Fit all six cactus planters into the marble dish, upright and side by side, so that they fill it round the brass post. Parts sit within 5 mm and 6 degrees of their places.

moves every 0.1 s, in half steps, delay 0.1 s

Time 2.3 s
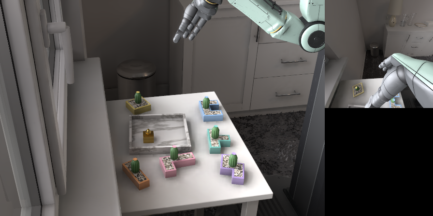C531 R516632591448585492520522596115t519487648i527625649m505626650r484626645e618622567

hold
E504490
E512465
E522437
E527420
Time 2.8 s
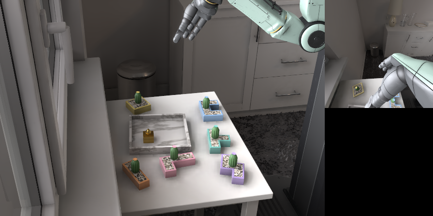C531 R516632591448585492520522596115t519487648i527625649m505626650r484626645e618622567

E526425
E517450
hold
hold
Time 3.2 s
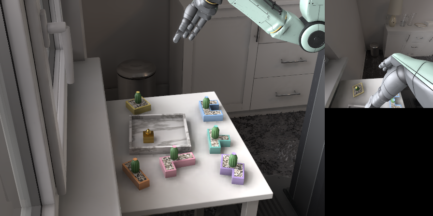C531 R516632591448585492520522596115t519487648i527625649m505626650r484626645e618622567

hold
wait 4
Ri499500500m500492500r500498500
Ri496500500m500469494r500477500
Ri494500499m501440472r501439484
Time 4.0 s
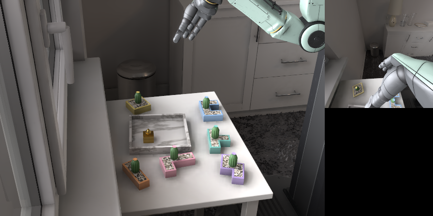C531 R516632591448585492520522596115t519487648i527625649m505624650r484626645e618622567

Ri494500499m502439447r502428449
Rm503463453r502452438
Rr502485454
Rm501497492r501499486
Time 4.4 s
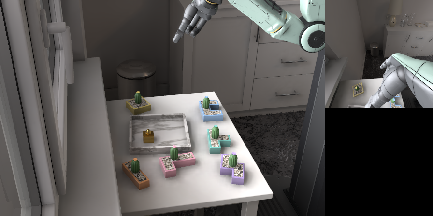C531 R516632591448585492520522596085t519487647i521625648m507557609r485553611e618622567

Rm500499494r501500495
Rm500500495
hold
hold
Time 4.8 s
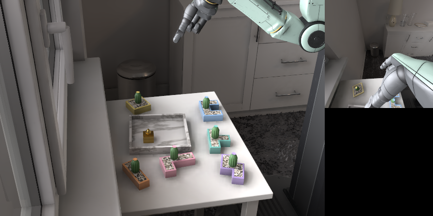C531 R516632591448585492520522596082t519487647i520625648m508552591r487548581e618622567

R499500498t500502501i499491502
R498500491502496501500t500506501i500488502
R496500478502492501500t500509501i500486501
R493500465503488503500t500511501i500489500
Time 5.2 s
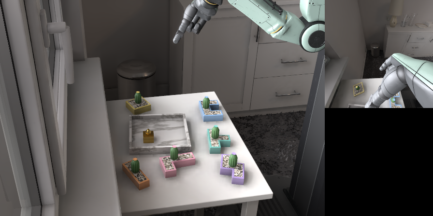C531 R516632589448585491518521596074t520490648i520615650m508552590r487548580e618622567

R489500447505482504500t500509501i500490500
R485500432505480504500t500506499i500490500
R484500423505478505500t500505498i500489500
R482502421505478505500t500507499i500489500
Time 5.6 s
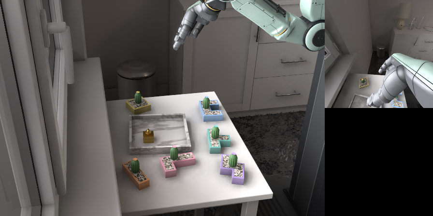C531 R513632576447584488505517598056t520502649i520601650m508552590r487548580e619622569

R482508421505478505500t500509500i500489500
R481514418505478505500t500510500i500495500
R481528418505478505500t500511500i500495500
R482540421502478507500t500511500
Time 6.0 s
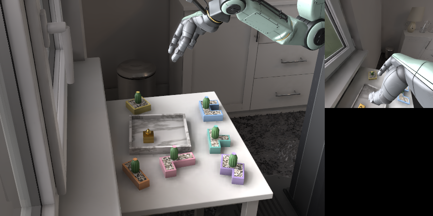C531 R509634558446583483488512599039t520513649i520590650m508552590r487548580e618622571

R482550421502478507500t500511500
R482558421503476505500t500505500i500493499m500500499r500500499
R482560421503476505500t500499500i500499500m499500500
R482560421502478507500t500501500m500500501
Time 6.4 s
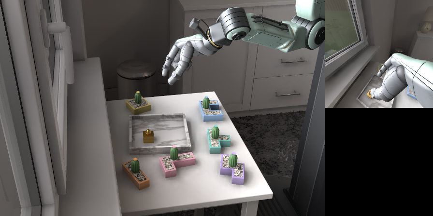C531 R505646539446581477471508595026t520523649i520585650m508552589r487548580e616622572

R482560421502478507500t500503500i500499500m500500501
R482558421502478507500t501514498i501488498m500500497r500500498
R484558423500478506500t500501500i500501500m500501500r500500501
R484556429500478506500t499499500m500500501
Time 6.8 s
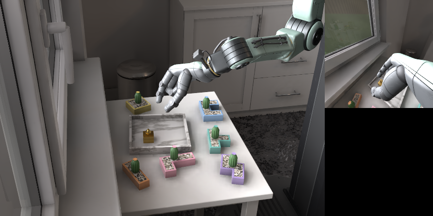C531 R501659521446579471456503590017t520530648i521579649m508552588r487548578e612622570

R488546445500480506500t499495501i499507501m500500502
R490536460501484504500
R494522476499490504500
R497510489
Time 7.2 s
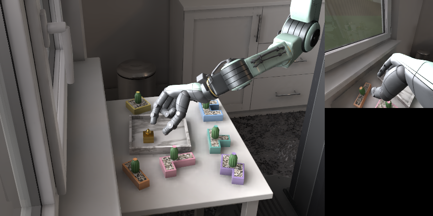C531 R498668509447577464444500583024t519525649i520586650m508552590r487548580e609622567

hold
hold
hold
B496500500
B485500500
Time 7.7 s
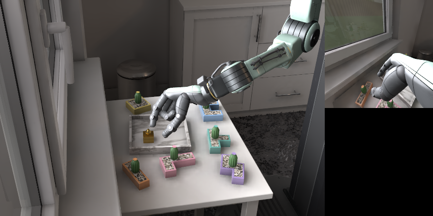C531 R498669508447576463443500582025t519525649i520586650m508552590r487548580e609622567

R502500501 B471500500
B461500499
B459500499
B464500499
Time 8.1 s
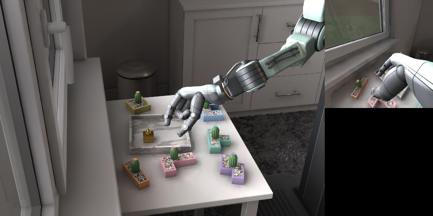C531 R512669511447576463443500582025t519525649i520586650m508552590r487548580e620622569

R496502499 B476500500
B490500500
hold
hold
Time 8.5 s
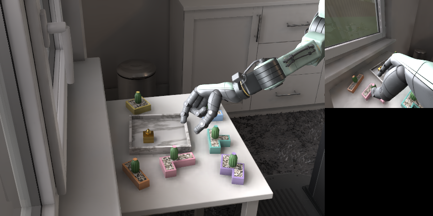C531 R521669512447576463443500582025t519525649i520586650m508552590r487548580e631622571

hold
hold
hold
hold
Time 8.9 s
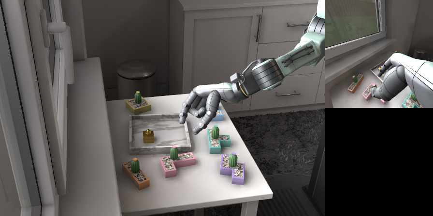C531 R520669512447576463443500582025t519525649i520586650m508552590r487548580e631622571

hold
R496500499500498500500
R490500499500496500500
R474500497500488500500
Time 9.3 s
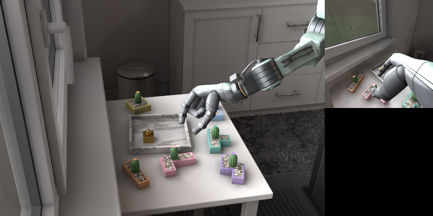C531 R519669512447576463443500582025t519525649i520586650m508552590r487548580e631622571

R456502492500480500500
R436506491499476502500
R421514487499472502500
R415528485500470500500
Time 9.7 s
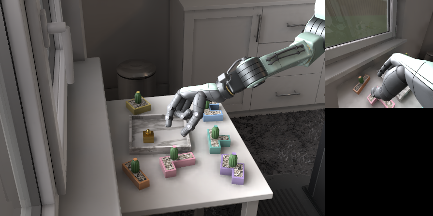C531 R508670510453576455430500572025t519525649i520586650m508552590r487548580e628622568

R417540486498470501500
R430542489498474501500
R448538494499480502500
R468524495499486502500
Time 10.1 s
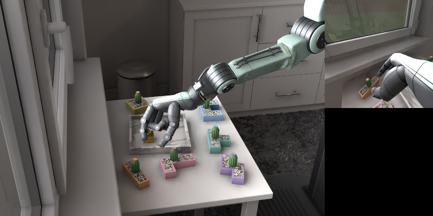C531 R492679506464576445417500555025t519525649i520586650m508552590r487548580e616621563

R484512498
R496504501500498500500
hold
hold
